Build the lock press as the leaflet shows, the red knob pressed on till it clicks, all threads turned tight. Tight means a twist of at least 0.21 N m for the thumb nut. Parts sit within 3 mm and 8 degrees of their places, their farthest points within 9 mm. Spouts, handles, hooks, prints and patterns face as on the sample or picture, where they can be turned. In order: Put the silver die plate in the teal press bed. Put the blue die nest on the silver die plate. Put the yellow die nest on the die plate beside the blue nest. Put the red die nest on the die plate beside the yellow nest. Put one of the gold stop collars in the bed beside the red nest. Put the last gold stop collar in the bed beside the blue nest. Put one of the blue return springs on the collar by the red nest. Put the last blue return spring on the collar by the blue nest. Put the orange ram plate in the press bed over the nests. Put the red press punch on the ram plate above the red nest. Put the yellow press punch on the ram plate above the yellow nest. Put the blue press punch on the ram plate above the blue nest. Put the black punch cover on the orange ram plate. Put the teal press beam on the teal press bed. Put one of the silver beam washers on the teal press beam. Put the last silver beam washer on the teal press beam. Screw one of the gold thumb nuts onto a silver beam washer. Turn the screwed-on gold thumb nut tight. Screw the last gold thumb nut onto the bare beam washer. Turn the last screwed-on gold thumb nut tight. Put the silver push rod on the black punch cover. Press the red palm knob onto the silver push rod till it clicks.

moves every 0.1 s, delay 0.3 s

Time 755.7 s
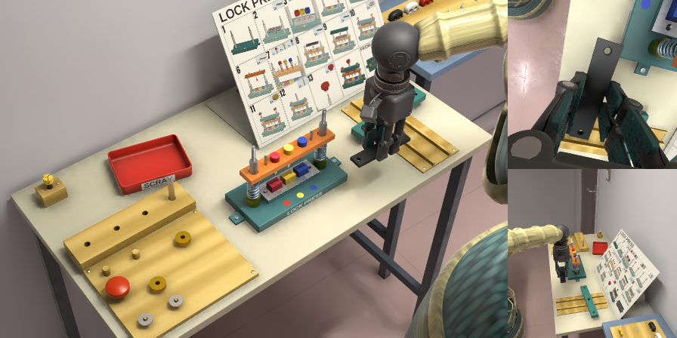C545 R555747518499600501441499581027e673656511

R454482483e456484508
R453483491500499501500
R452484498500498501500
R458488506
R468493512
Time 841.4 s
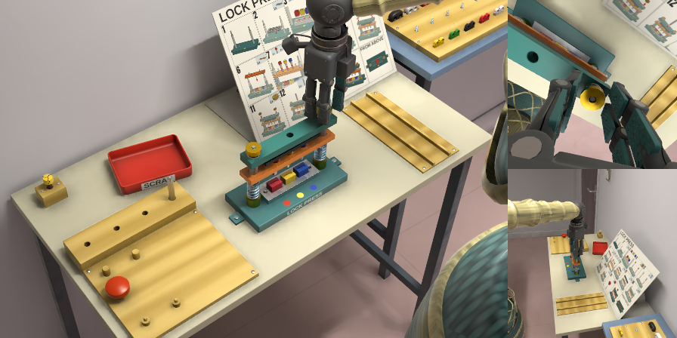C545 R534731527501600500541500591037e650646516

R500500499499449500500
R500500500499449500500
R500500500500448500500
R500500499500448500500
R500500499499448500500
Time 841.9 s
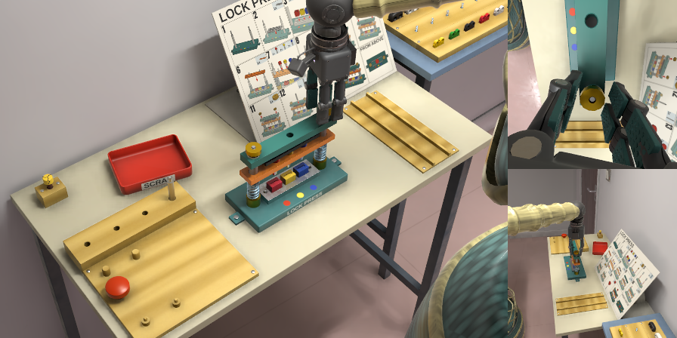C545 R533731527500600500439500579037e651651517

R499499500499448500500
R499499500500448500500e502510503
R500500499500448500500
R500500499500448500500
R500500500499449500500
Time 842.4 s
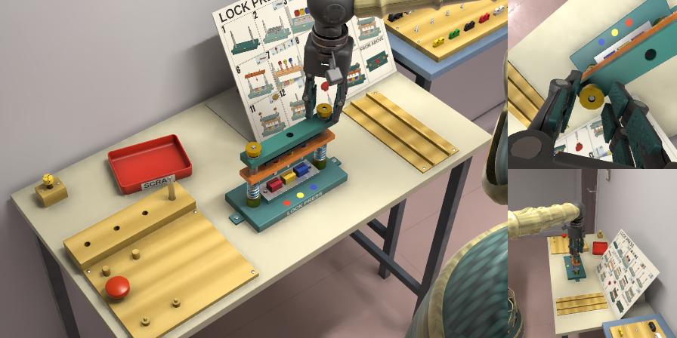C545 R533731527500600501400500502037e652656518

R499499500499453500500
R499500500500459500500
R500500499500472500500
R500500499500488500500
hold
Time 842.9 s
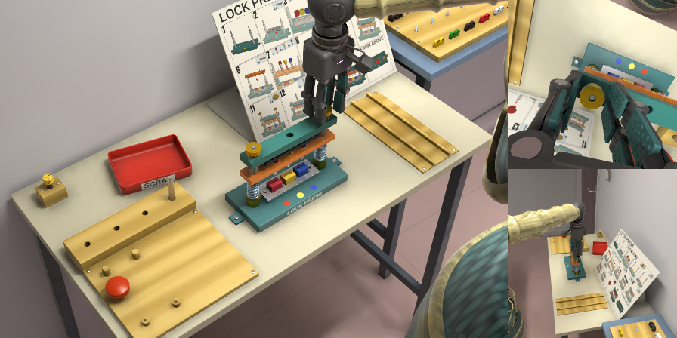C545 R533731527500600500441500420037e653658519

hold
R499499499500500500482
hold
hold
hold
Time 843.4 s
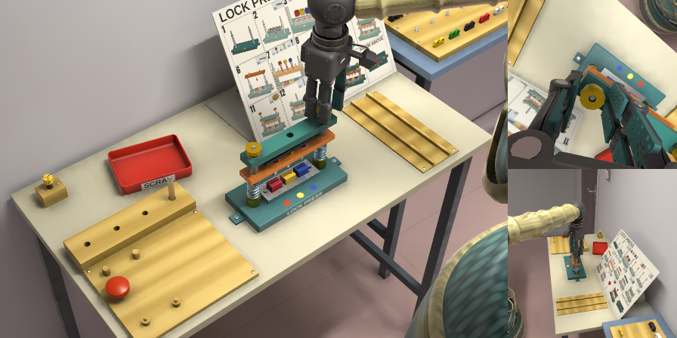C545 R533731527499600500446500416037e653659519

hold
hold
R500500499500508500490
R500500499500521500500e501501500
R500500499500535500500
R500500499500545500500
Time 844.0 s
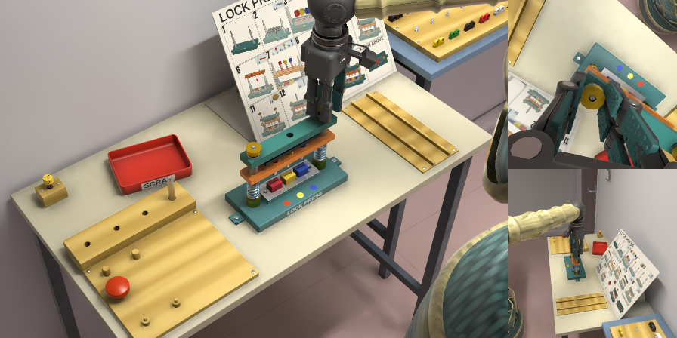C545 R534731527499600500438500421027e653658519

R499500499501550500500
R499500499501552500500
R499500499501552500500e499495499
R499500499501552500500
R499500499500552500500
